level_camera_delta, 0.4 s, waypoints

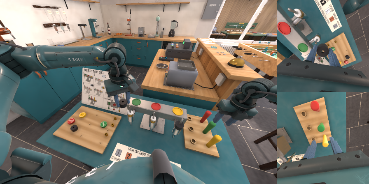R 413 405 254, 0 100 0, 96 0 -29, 46. L -70 304 289, 0 100 -1, -90 -1 -44, 37. Base. Head 11 40. Camera 591, 0 64 77, 100 0 0

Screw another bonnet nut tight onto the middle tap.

R500500500500500500500 L598474482500445500490 B500500500
